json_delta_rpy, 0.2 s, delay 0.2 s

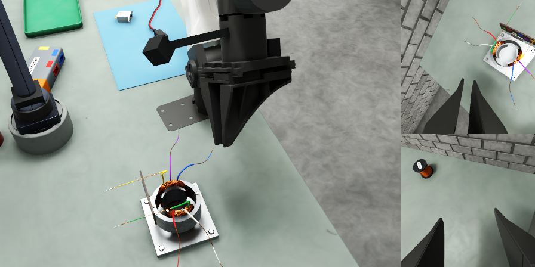R 315 -345 123, 58 40 -71, 47 -88 -11, 75. L 274 217 161, 54 -17 -82, -83 -25 -49, 14. Camera 589 57 556, -62 26 -74, 41 91 -3

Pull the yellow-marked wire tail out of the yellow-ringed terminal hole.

{"left": {"position": {"x": -14.3, "y": -22.1, "z": 1.9}, "rotation": {"roll": 3.6, "pitch": 2.0, "yaw": -6.7}}}
